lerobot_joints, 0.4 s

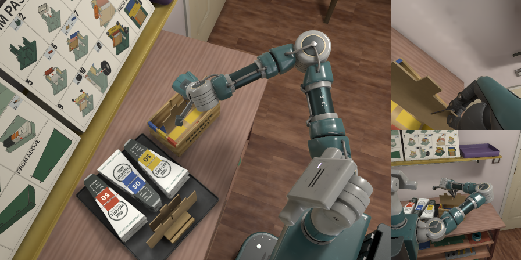R joints 117 57 -120 112 54 -79 67, 566 -289 229, 0 -35 -94, 97 -21 8, 0, tips 15 39 124, 24 51 126, 6 53 125, -10 43 56, -22 42 51. Torso joints 688. Base. Camera 175 280 1317, 25 -38 -89, -87 -49 -4
{"j1.pos": 116.9, "j2.pos": 56.6, "j3.pos": -119.7, "j4.pos": 112.2, "j5.pos": 54.5, "j6.pos": -79.0, "j7.pos": 66.6, "grip.pos": 0, "thumb_x.pos": 15.4, "thumb_y.pos": 38.7, "thumb_z.pos": 124.4, "index_x.pos": 24.1, "index_y.pos": 51.3, "index_z.pos": 126.0, "middle_x.pos": 6.1, "middle_y.pos": 52.6, "middle_z.pos": 125.3, "ring_x.pos": -9.9, "ring_y.pos": 42.9, "ring_z.pos": 56.0, "little_x.pos": -21.9, "little_y.pos": 42.1, "little_z.pos": 50.6, "t1.pos": 688.0, "forward.pos": 0.0, "left.pos": 0.0, "turn_left.pos": 0.0}

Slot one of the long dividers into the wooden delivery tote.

{"j1.pos": 116.1, "j2.pos": 56.4, "j3.pos": -121.7, "j4.pos": 112.9, "j5.pos": 52.4, "j6.pos": -77.6, "j7.pos": 70.2, "grip.pos": 0, "thumb_x.pos": 18.1, "thumb_y.pos": 51.7, "thumb_z.pos": 120.1, "index_x.pos": 22.0, "index_y.pos": 43.2, "index_z.pos": 122.1, "middle_x.pos": 6.2, "middle_y.pos": 46.8, "middle_z.pos": 122.2, "ring_x.pos": -10.0, "ring_y.pos": 43.1, "ring_z.pos": 56.0, "little_x.pos": -21.6, "little_y.pos": 42.1, "little_z.pos": 50.5, "t1.pos": 687.6, "forward.pos": -0.2, "left.pos": 0.0, "turn_left.pos": 0.0}
